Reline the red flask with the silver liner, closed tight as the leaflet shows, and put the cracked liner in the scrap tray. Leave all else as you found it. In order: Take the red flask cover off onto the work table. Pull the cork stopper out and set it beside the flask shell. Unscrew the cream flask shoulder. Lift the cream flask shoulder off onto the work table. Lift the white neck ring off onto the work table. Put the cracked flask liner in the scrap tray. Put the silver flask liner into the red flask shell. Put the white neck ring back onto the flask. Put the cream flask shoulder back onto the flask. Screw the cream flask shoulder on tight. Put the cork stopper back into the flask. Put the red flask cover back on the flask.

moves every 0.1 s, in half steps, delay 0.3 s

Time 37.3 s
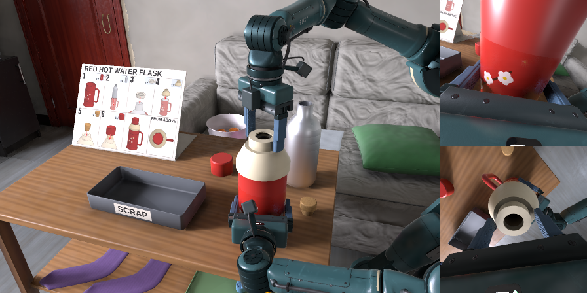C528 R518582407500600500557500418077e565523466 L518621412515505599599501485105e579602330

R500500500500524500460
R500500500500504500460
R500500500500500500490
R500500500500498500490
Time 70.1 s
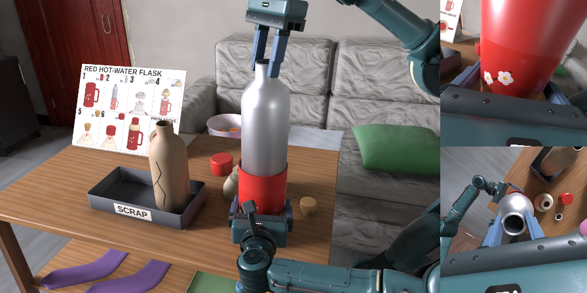C528 R517545406482598490450500586041e572511469 L518621411515505599599501485105e579602330

R500566500
R499580502
R500590500
R502590501e485528516
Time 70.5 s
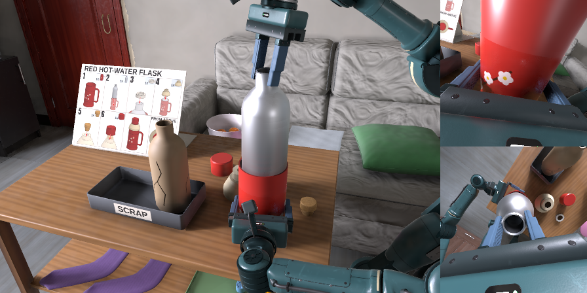C528 R517549406482598490449500586041e571513470 L518621411515505599599501485105e579602330

R502590501
R502586501
R500572500
R501552498
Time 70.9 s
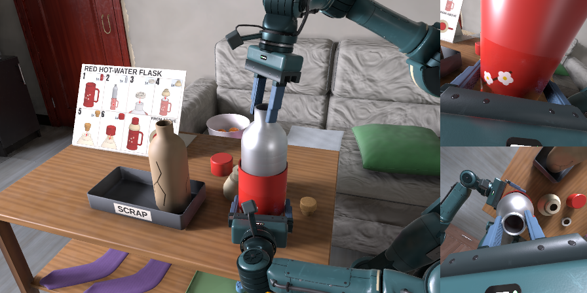C528 R517570406483598490449500586041e568519475 L518621411515505599599501485105e579601330

R503534499501502498500
R502524501
R502512501
R500504500500500500528
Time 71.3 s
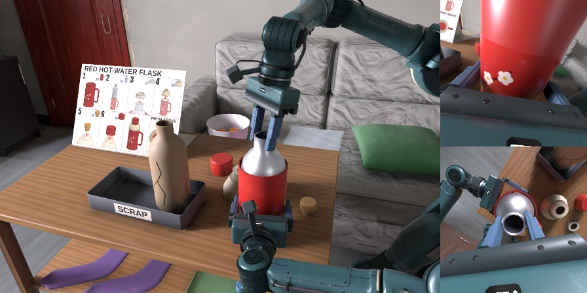C528 R517584406483598490449500586041e565525476 L518621411515505599599501485105e579601331

hold
hold
hold
hold
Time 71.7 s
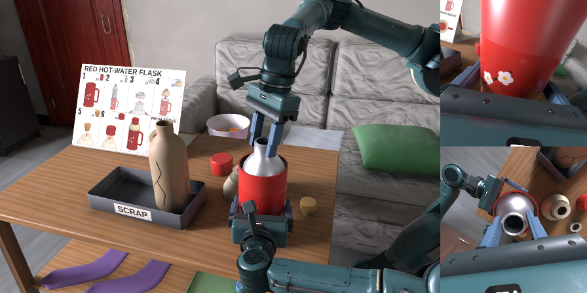C528 R517586406483598490449500586051e565526476 L518621411515505599599501485105e578601331

hold
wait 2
R500476500
R500452504500502500510
R502440522501514498500
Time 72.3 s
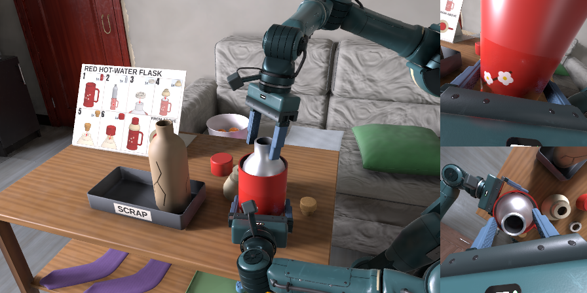C528 R517586406483598490449500586069e565527476 L518621411515505599599501485105e578601331

R503450548501530496500e521468523
R504478581502538494500e525478548
R508504604502538494500e525492569
R507518616502538494500e527504581
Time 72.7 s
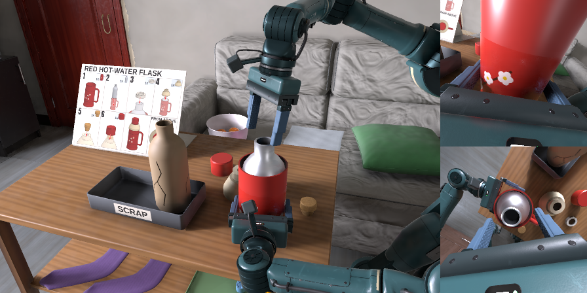C528 R517577409483598491455500589079e566523477 L518621411515505599599501485105e578601331

R507520616502540494500e532508579
R507520616502540494500e534510573
R507518616500538494500e537512572
R508518614500538494500e538514568
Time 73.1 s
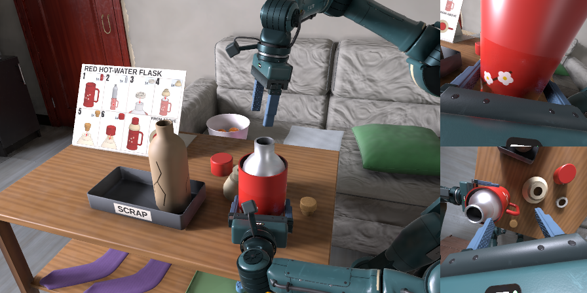C528 R519577427485599496479500598079e572521490 L518621411515505599599501485105e579601331

R508520612500538494500e540518563
R506526607500538494500e538524557
R506532601500540496500e535524550
R506542586500540496500e527524540
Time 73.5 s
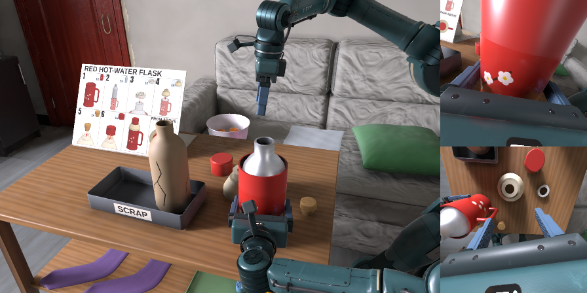C528 R521582455489599501511500599079e580523506 L518621411515505599599501485105e579601331

R506554573500538496500e520526531
R503568559498538495500e512530524
R504578546498540495500e504532517
R502588529498540495500e495530507
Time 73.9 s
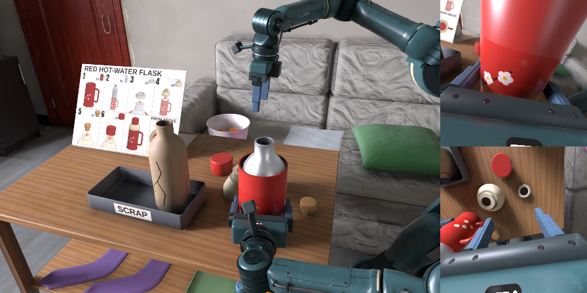C528 R522589475493600502539501592079e587528516 L518621411515505599599501485105e578601331

R502598518498538495500e490540505
R502606507497538497500e484552502
R501610503497538497500
R500592500498530499500
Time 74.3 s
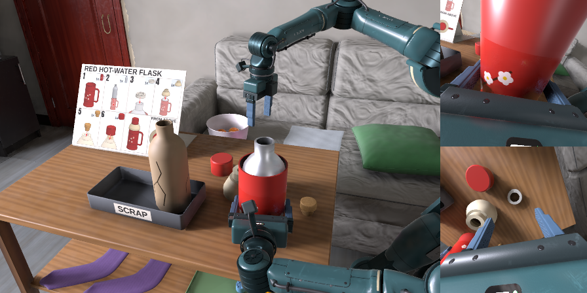C528 R523604483497600502561500580079e589535520 L518621411515505599599501485105e579602330

R500568500498522499500
R500536500498512499500
hold
hold
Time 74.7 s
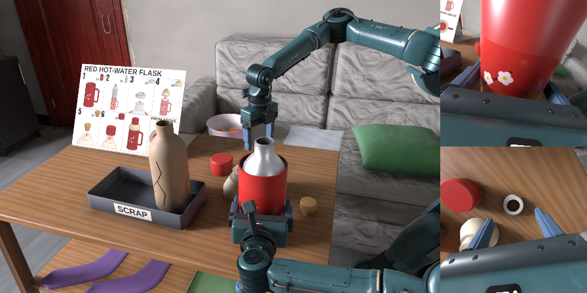C528 R523627484500600500580500560079e585545519 L518621411515505599599501485105e579601330

hold
hold
R498516499
R498534499
R500550500502500501500
